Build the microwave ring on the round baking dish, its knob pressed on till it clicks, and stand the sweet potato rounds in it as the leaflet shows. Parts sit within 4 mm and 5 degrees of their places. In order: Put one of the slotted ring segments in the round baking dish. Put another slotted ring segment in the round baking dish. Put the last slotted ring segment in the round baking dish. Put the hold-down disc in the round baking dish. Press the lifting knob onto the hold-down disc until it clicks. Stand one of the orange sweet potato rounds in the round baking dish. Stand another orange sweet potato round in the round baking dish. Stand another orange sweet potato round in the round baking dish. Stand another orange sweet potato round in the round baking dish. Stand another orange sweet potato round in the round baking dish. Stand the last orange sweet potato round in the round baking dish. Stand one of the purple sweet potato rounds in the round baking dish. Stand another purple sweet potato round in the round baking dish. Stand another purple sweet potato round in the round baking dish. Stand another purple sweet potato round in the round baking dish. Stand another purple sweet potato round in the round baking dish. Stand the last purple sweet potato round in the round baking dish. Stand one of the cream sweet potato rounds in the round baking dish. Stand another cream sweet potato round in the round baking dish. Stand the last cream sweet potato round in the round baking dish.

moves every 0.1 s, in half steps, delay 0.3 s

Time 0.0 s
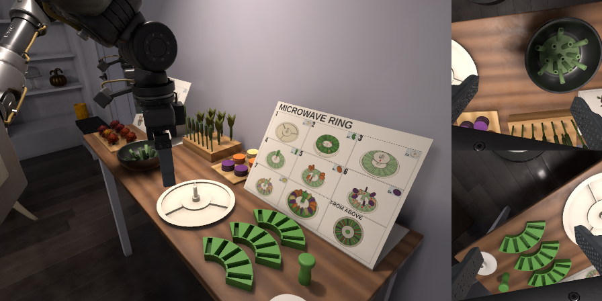C526 R472563366500600500470500595110e445463311 L428563472500600500470500595110e367480482

hold
R500496500 L500496500
R500486500e500486500 L500486500e500486500
R500470500e500470500 L500472500e500470500
R499458498e500458500 L499458498e500458500
R499448498e496454497 L499448498e499454498
R499450498e496454497 L500448500e498454496
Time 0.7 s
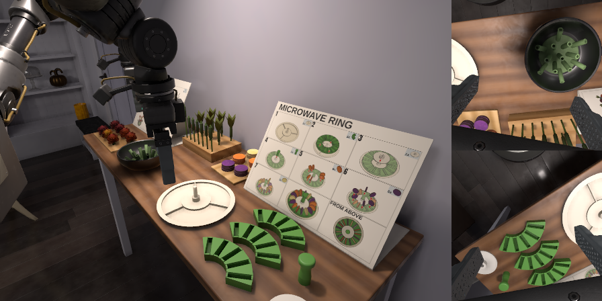C526 R473561366500600500470500595110e445462310 L428561472500600500470500595110e367479481

R500452500e497456499 L500452500e499456498
R500456500e500458500 L500456500e500456500
R500458500e502458499 L500458500e500458500
R500460500e503460501 L500460500e500458500
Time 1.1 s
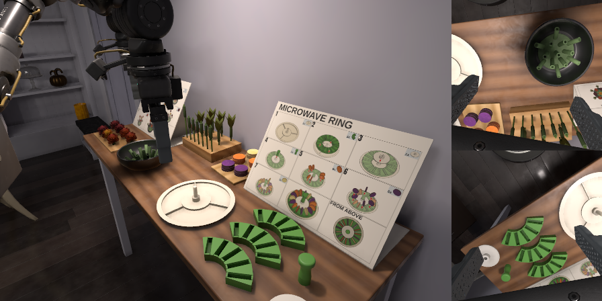C526 R472551365500600500470500595110e444453310 L428551472500600500470500595110e367470481

R500460500e501460502 L499460498e500458500
R500460500e500458500 L499458498e500458500
R499460498e500458500 L500458500e501460502
R499458498e500458500 L500458500e500458500
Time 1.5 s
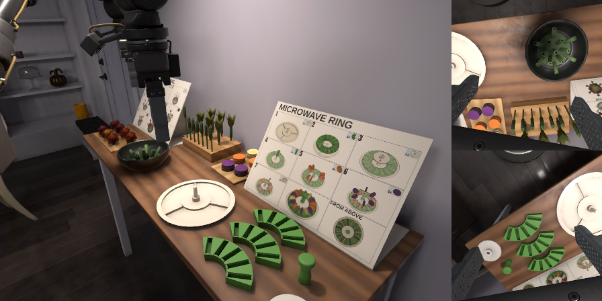C526 R472542366500600500470500595110e444444310 L428542472500600500470500595110e367461481

R500460500e500460500 L500462500e500460500
R500468500e504462503 L499468498e502464504
R500480500e506472504 L500480500e503474505
hold
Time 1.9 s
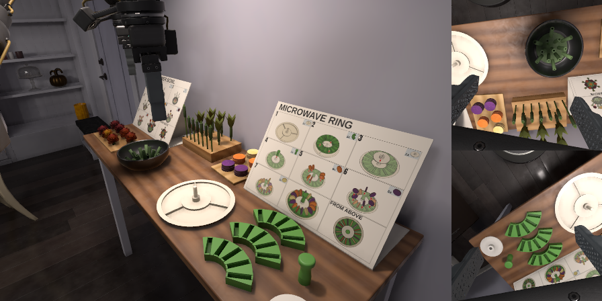C526 R472533366500600500470500595110e444435310 L428533472500600500470500595110e367452481

hold
hold
hold
hold
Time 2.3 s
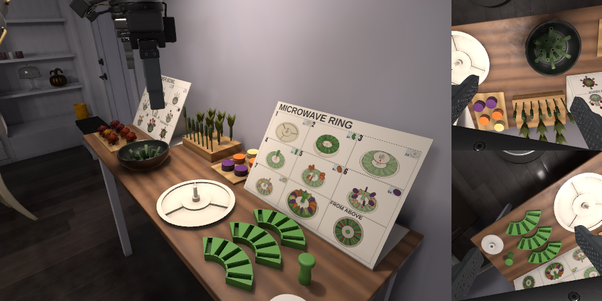C526 R472530366500600500470500595110e445429311 L428529472500600500470500595110e368446482

L499498498 B500500502
B500500509
B500500520
B500500532
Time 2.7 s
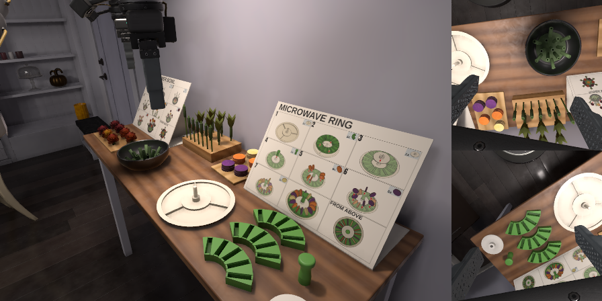C526 R472529366500600500470500595110e445429310 L428529472500600500470500595110e367447482

B500500543
R497500504 L495500503 B500500553
R497500504 B500500561
B500500567
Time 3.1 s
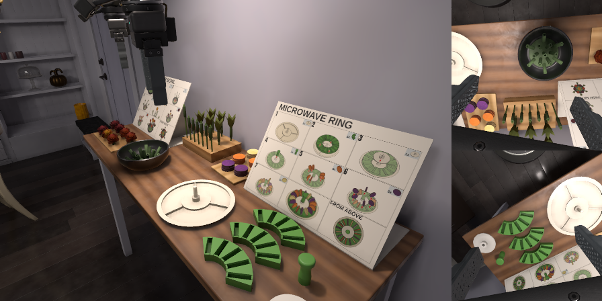C526 R471530371500600500465500594110e447429315 L422529475500600500465500594110e360446482

B500500572
B500500576
L497498499 B500500578
B500500580
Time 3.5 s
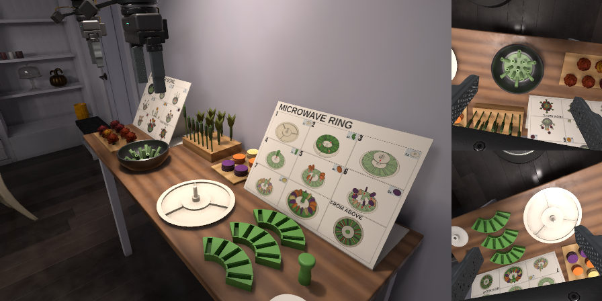C526 R463530394500600500446500584110e450430331 L393529485500600500446500584110e335447479

B500500578
B500500574
B500500571
B500500564
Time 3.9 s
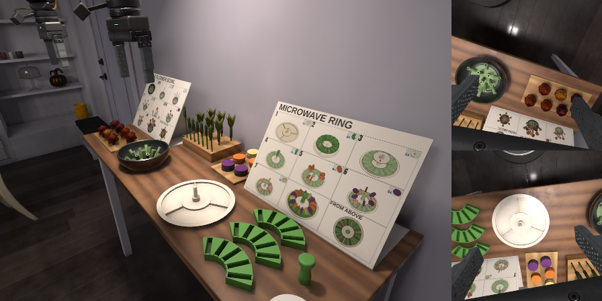C526 R448530416500600500428500570110e450430352 L358529488500600500428500569110e304447470

L502500499 B500500556
B500500548
B500500537
L504498500 B500500527
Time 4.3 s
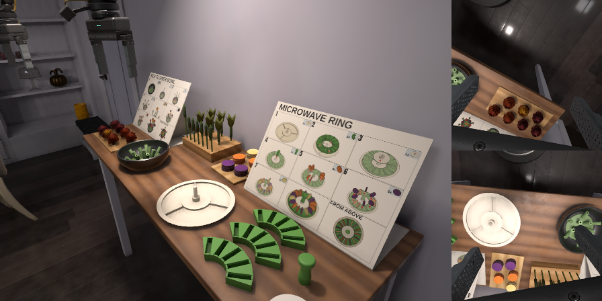C526 R431530432500600500415500553110e446430371 L328529485500600500415500553110e278447455

R504500498 B500500515
R505500497 L506498499 B502500505
B511500500
B525500499
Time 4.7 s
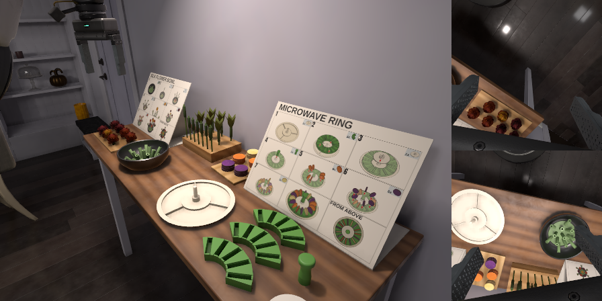C526 R421530439500600500410500544110e442430381 L314529481500600500410500544110e265447444

B538500499
B549500499
B557500500
B560500500
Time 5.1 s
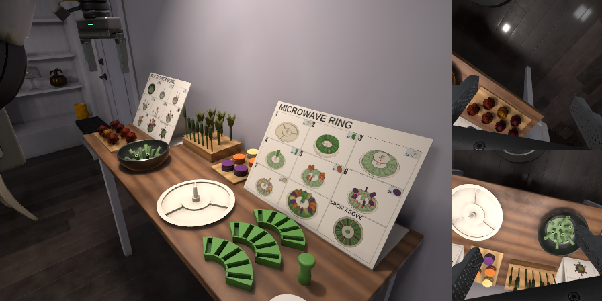C526 R424529444500600501410500544110e444429386 L317528485500600501410500544110e267446448

B561500500
B556500500
B547500500
B535500499
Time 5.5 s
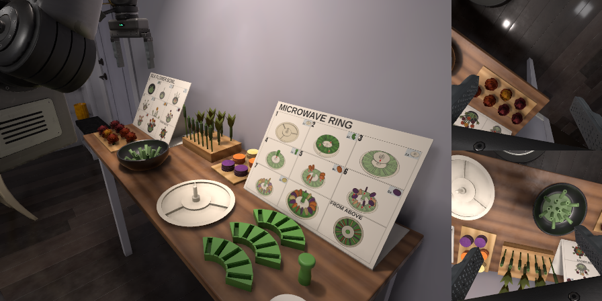C526 R435530468500600500410500544110e455429406 L328529509500600500410500544110e277446469

R496496493 B522500500
B509500499
B501500492
B499500479
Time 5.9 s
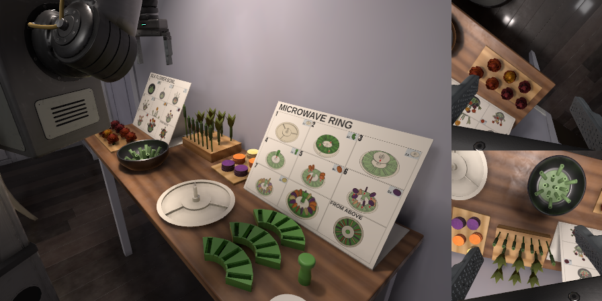C526 R444530485500600499410500544110e464429425 L337530527500600500410500544110e287446487

B499500466
R508502503 L507502505 B500500455
L510502506 B500500444
B500500436
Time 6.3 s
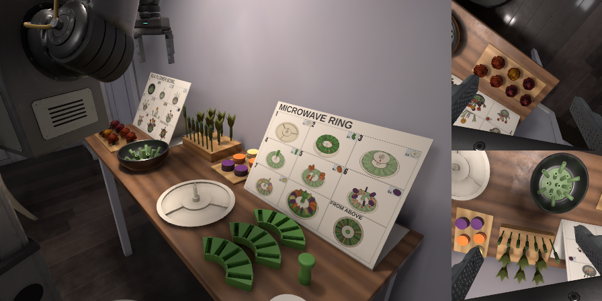C526 R447529481500600500412500548110e466429425 L341529527500600500412500548110e290446492

B500500430
R499498494 B500500426
L501498497 B500500423
B500500423
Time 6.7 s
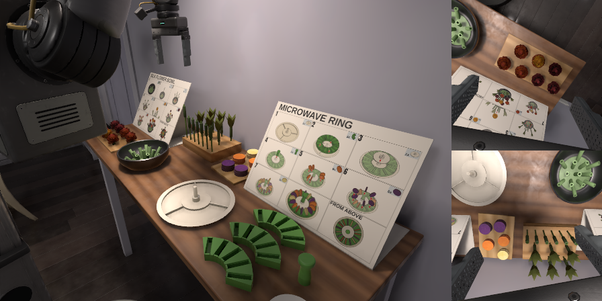C526 R463530470500600500422500562110e471429411 L368529534500600500422500562110e308446506

B500500426
B500500430
B500500437
B500500445
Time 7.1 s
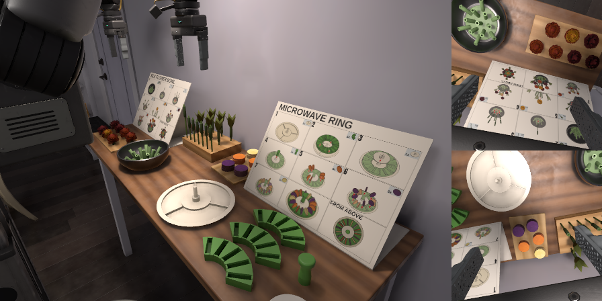C526 R480529449500600500438500578110e474429390 L401529533500600500438500578110e337446519

L496500500 B500500456
B500500468
R497500504 B500500480
L496500502
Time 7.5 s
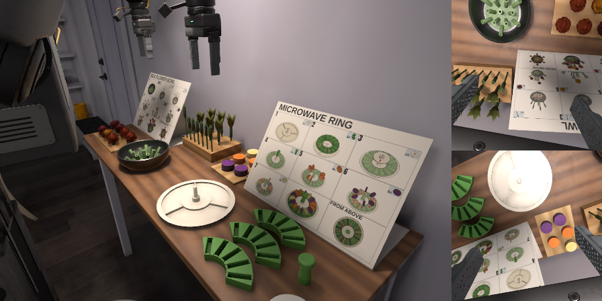C526 R489529430500600500453500588110e473429373 L427529527500600500453500588110e363446526

R497500504 L495500503
hold
hold
hold
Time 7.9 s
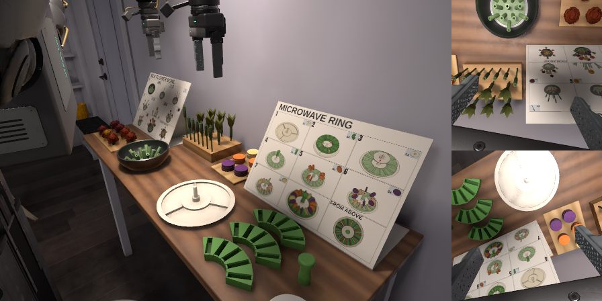C526 R491530425500600500458500591110e471429367 L434529525500600500458500591110e372446527

hold
hold
L496500502
L492498506499500498500
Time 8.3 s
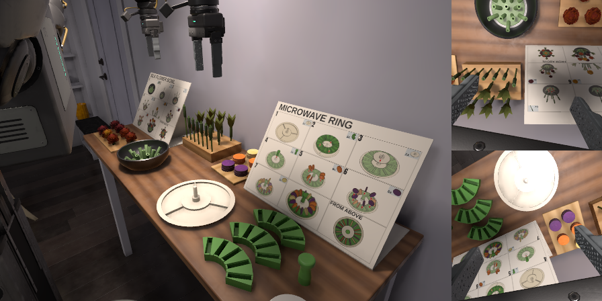C526 R491530426500600500457500590110e471430368 L433529525500600500457500590110e372446527

L488498512500502496500
L484498517500502496500
L477500520501504493500e462508503
L470502526501504493500e451512504
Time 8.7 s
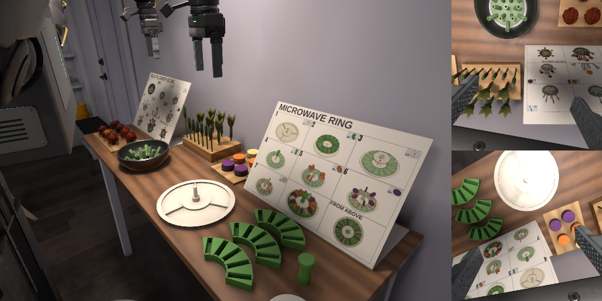C526 R491530426500600500457500590110e471430368 L432529526501600500457501590110e371447527

L467502528500506491500e445520507
L463506529499508489500e438528510
L460512528498510487500e434534510
L461520526498510487500e432542511
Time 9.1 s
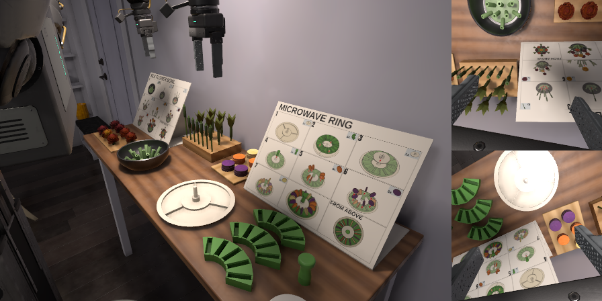C526 R491530426500600500457500590110e471430368 L427529531506600500460502592110e362449529

L463526520497514486500e433554513
L468532516497518484500e433562513
L473540509497522484500e441572516
L483546502497524484500e451580518
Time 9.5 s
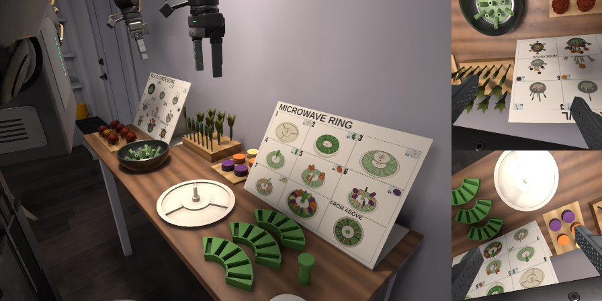C526 R491530426500600500457500590110e471429368 L419532537515599497468508594110e349457531

L495552494497528481500e462588519
L510556484499534480500e472592520
L523556473499538480500e485596523
L535554463500542478500e504600522
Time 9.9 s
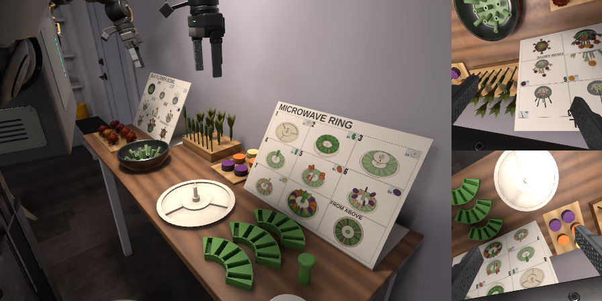C526 R491530426500600500457500590110e471430368 L414541539527596491485514598110e336472535

L548548456502546477500e520598523
L558544447505550478500e535588525
L567536441509554478500e548582525
L574530433513558476500e563574525
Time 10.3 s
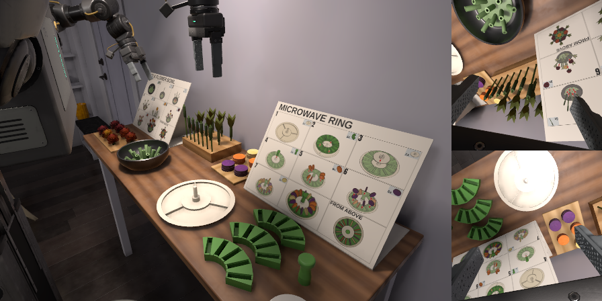C526 R491529426500600500457500590110e471430368 L420553532538590480517514598110e332493539

L579518430514558475500e576558523
L577510426517560476500e586544520
L573502426520560477500e588530517
L570496425524558477500e596520513
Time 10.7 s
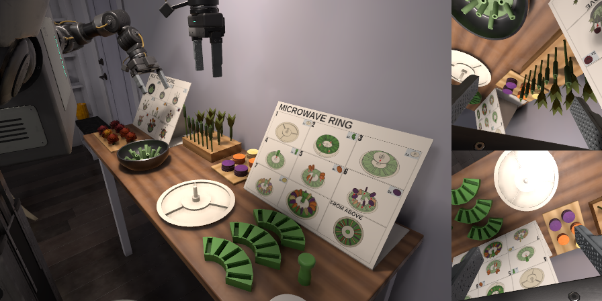C526 R491530426500600500457500590110e471429368 L434561519543585470556501583110e343511544

L565492428525558479500e594504510
L559488433527558478500e594492505
L550486440528554480500e588482501
L543484443529550481500e586474498
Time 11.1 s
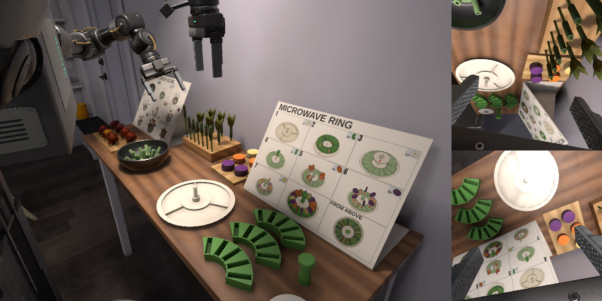C526 R491530426500600500457500590110e471430368 L450561503542583464584478549110e362518548

L536484451530546483500e578466495
L531484458529544486500e572466492
L527486464527540487500e563464491
L523488471523534489500e551464490
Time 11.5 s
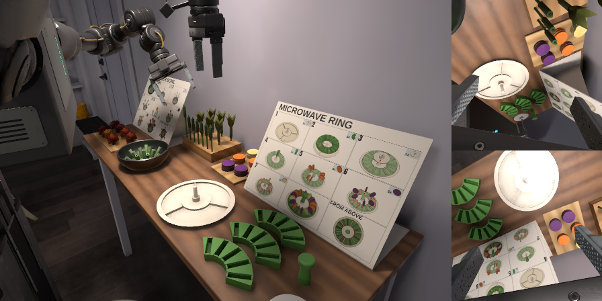C526 R491530426500600500457500590110e471430368 L460558491540585465591460507110e382515548

L518488478522528491500e545466491
L514488482519524493500e537466489
L508492485515520495500e529476490
L508494489512516496500e522482494
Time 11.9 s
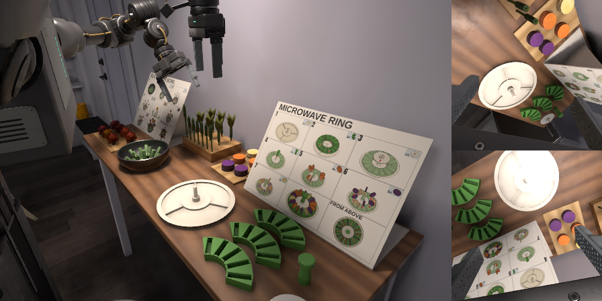C526 R491530426500600500457500590110e471430368 L465556484539587470585454477110e395507546

L504496494507510496500e511486495
L504498498504504498500
L500500500
hold
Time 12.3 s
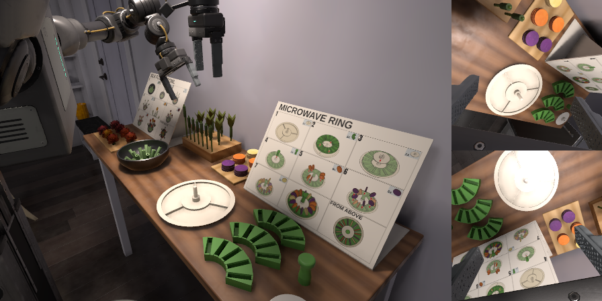C526 R491530426500600500457500590110e471429368 L467554481538589474578454457110e402501544

hold
hold
R505514491500508500460e519510493 L512504496505508497460e509492496
R512530483500518500460e539520488 L524508495509516496460e521482492
R521550470500526500460e553528485 L538512495513524496460e529474486
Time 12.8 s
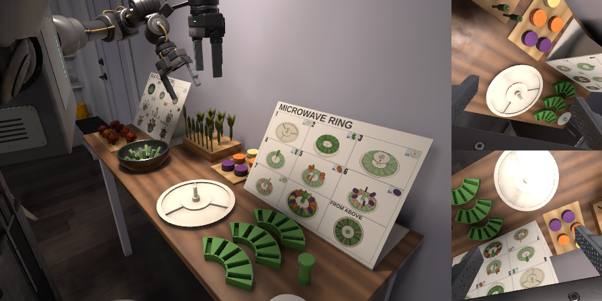C526 R491530426500600500457500590110e471429368 L467554481539589475577454456110e402500543

R527566460500532500500e568540480 L547516495517530494500e539478483
R529576455500536500500e582554475 L550516493519532493500
R529578455500536500500e588568470 L548516494517532494500
R527578455500536500500e581570469 L547518495517532494500
